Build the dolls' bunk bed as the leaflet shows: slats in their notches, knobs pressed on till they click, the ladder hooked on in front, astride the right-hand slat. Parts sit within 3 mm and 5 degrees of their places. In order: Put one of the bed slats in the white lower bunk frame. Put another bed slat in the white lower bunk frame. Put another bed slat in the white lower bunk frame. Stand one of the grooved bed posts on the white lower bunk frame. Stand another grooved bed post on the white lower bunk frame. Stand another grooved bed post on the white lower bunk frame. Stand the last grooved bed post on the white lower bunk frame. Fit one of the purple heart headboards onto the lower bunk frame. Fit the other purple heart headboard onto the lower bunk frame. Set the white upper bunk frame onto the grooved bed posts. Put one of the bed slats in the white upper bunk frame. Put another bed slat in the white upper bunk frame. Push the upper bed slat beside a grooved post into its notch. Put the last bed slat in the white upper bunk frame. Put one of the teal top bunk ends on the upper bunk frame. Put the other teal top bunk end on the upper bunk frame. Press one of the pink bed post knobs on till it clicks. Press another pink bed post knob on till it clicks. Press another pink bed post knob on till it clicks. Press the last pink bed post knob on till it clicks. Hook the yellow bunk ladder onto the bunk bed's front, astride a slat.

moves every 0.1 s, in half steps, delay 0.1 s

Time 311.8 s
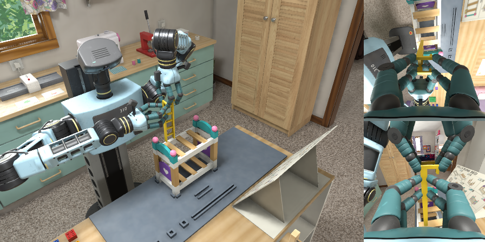C535 R477640467584500555555504417005t519489630i519510631m481511630r481490631e363647402 L483629468498600502556503417027t519521630i519478631m481478631r481522631e495606536

Li500525490
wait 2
Rt500511495i500482491m500481491r500519490
Rt500501500i500501500m500499500r500499500
Rt500498500i500502500m500502500r500498500
Rt500496500i500504500m500504500r500496500
Rt500493500i500508500m500506500r500492500
Rt500492501i500508500m500507500r500492500
Rt500496501i500505500m500505500
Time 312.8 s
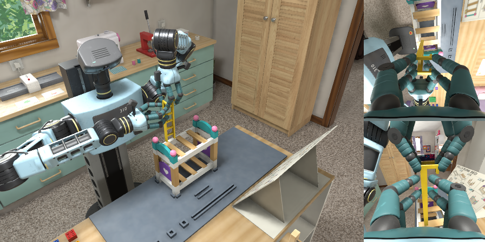C535 R477640467584500555555504417018t519482630i519517631m481517631r481483631e363647402 L483629468498600502556503417027t519521630i519478631m481478631r481522631e495606536

Rm500502500r500498500
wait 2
R498502502
R496502502
R490504498
R482502492
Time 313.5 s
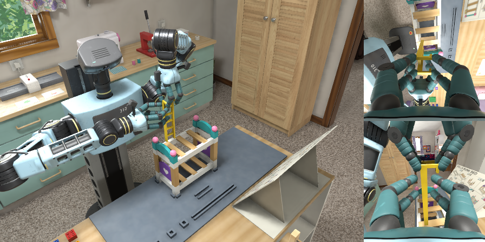C535 R477640467584500555555504417024t519480631i519520631m481520631r481480631e363647402 L483629468498600502556503417027t519521630i519478631m481478631r481522631e495606536

R467502481
R451502471
R435500460
R425500454
R421500452
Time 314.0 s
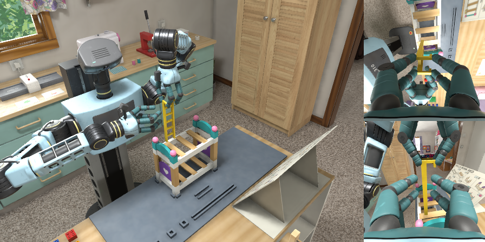C535 R468641461584500555555504416024t519480631i519520631m481520631r481480631e355656402 L483629468498600502556503417027t519521630i519478631m481478631r481522631e495606536

R425500456
R437500462
R453498473 L500500502
R468498483
hold
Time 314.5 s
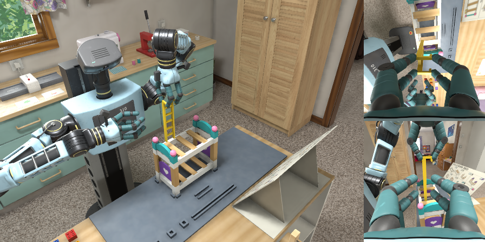C535 R455641453584501554554504416024t519480631i519520631m481520631r481480631e340665407 L483629468498600502556503417027t519521630i519478631m481478631r481522631e495606536

hold
hold
hold
L492498510
L486500518500496500500
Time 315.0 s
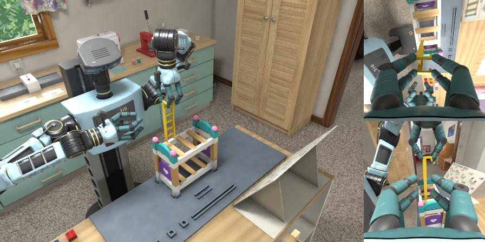C535 R454641452584500555555504416024t519480631i519520631m481520631r481480631e337665409 L483629468498600502556503417027t519521630i519478631m481478631r481522631e495606536

L473502531500494500500
L463506543502490500500e495492536
L453512553502488500500e495492546
L448524559502488502500t500485495i501525489m501525489
L453546553502488502500e519510543
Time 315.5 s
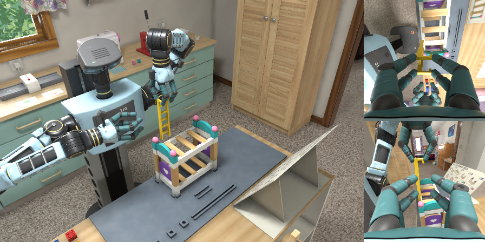C535 R454641452584500555555504417024t519480631i519520631m481520631r481480631e337665409 L477630475498600502560503420027t519521630i519478631m481478631r481522631e495605541

R500500502 L463568541e533520531
L477584527502494502500e546532515
L486592518e548534507
L494596510
L496598506
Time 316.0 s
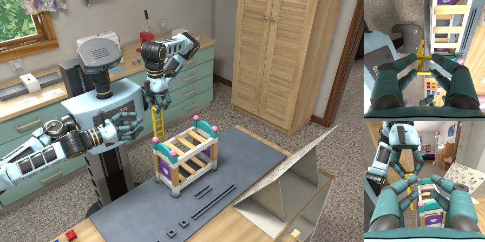C535 R454641452584500555555504416024t519480631i519520631m481520631r481480631e337665409 L471645481497600503564504423027t519521630i519478630m481478631r481522631e500608547

L498598504500500500500
L500598502
L502594502
L504590500
L506580496e514514492
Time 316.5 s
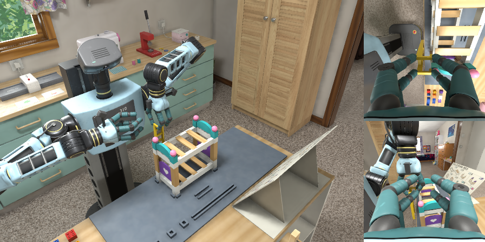C535 R454641452584501555555504416024t519480631i519520631m481520631r481480631e337665409 L471664481497600503564504424027t519521630i519478630m481478631r481522631e507613547

L508568490
L514550484
L517536480
L518524483
L514514486
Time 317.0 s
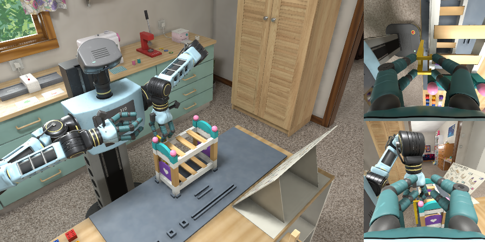C535 R454641452584500555555504416024t519480631i519520631m481520631r481480631e337665409 L473676478497600504564505423027t519521630i519478630m481479631r481522631e509616545

L508508492
hold
hold
hold
hold
hold
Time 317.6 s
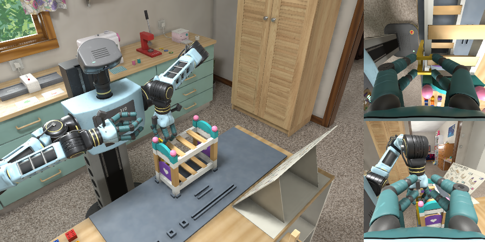C535 R454641452584500555555504416024t519480631i519520631m481520631r481480631e337665409 L475678476497600503564504423027t519521630i519478630m481479631r481522631e510617543

hold
L502500502
L504502500498498500500
L506504498
L506506498
L504506498
L502508500
L500510500
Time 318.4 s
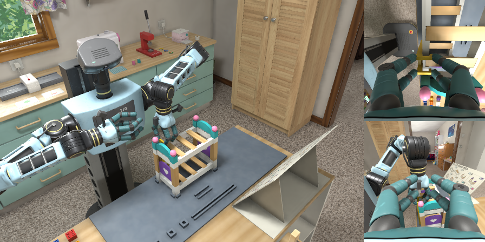C535 R454641452584500555555504416024t519480631i519520631m481520631r481480631e337665409 L476679476497600502565504424027t519521630i519478630m481479631r481522631e510617543

L498512502498500498500
L498512504
L498510504496500496500
L498506504
Lt499486496i501525490m501525489r501475489
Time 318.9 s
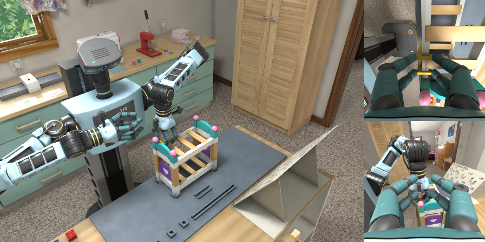C535 R454641452584500555555504416024t519480631i519520631m481520631r481480631e337665409 L476681476498600502565502424027t519521630i519478630m481479631r481522631e510617543

Li501525490m501525489r501475489
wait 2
Lt500492498i501513496m501513496r501487496
L500498502t501500500i500499500m500499500r500499500
Lt500502500i500498500m500498500r500502500
L500496502t500504500i500496500m500496500r500504500
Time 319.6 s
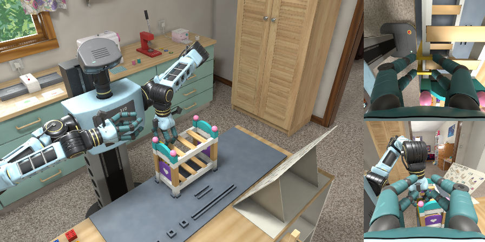C535 R454641452584500555555504416024t519480631i519520631m481520631r481480631e337665409 L476681476499600501565501424030t519522631i519476631m481477631r481523631e510617544

L500480502t500508500i500493500m500492500r500508500
L502458504t500509500i500493500r500509500
L510420512t500505500i500495500r500506500
L525392525m500498500e489490540
L557390552e500504566
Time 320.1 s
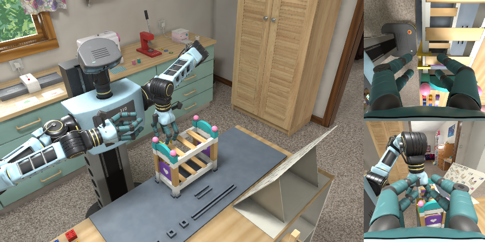C535 R454641452584500555555504416024t519480631i519520631m481520631r481480631e337665409 L477674477499600500565501424046t518531631i519469631m481469631r481531631e510617545

L586408578
L613442603
L631472618
L639490624502500498500
L639498626
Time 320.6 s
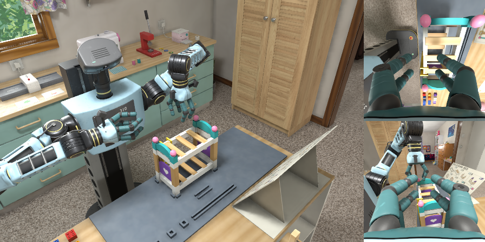C535 R454641452584500555555504416024t519480631i519520631m481520631r481480631e337665409 L495659493498600499565500424047t518531631i519469631m481469631r481532631e513623562

L633502620502500496500e510594588
L619502609e490564580
L586502578e482532556
Le485510532
hold
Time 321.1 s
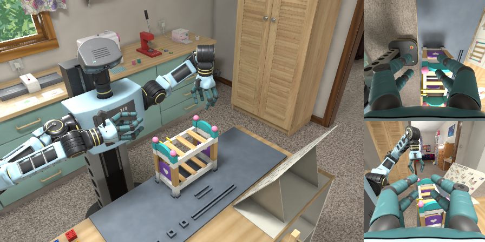C535 R454641453584501555555504416024t519480631i519520631m481520631r481480631e337665409 L519659513499600499565500424047t518531631i519469631m481469631r481532631e515640580

L504500506
hold
hold
hold
hold
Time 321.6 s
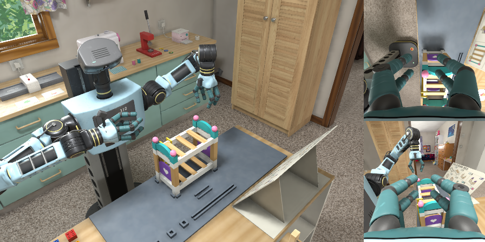C535 R454641452584501555555504416024t519480631i519520631m481520631r481480631e337665409 L520659515500600500565500424047t518531631i519469631m481469631r481532631e514640582

hold
hold
hold
hold
hold
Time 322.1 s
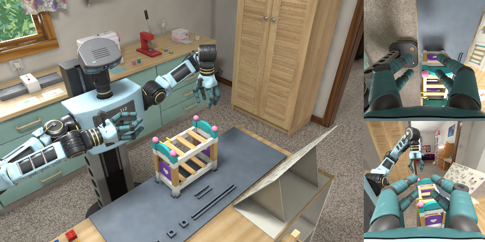C535 R454641452584501555555504416024t519480631i519520631m481520631r481480631e337665409 L520659515500600500565500424047t518531631i519469631m481469631r481532631e514640582

done
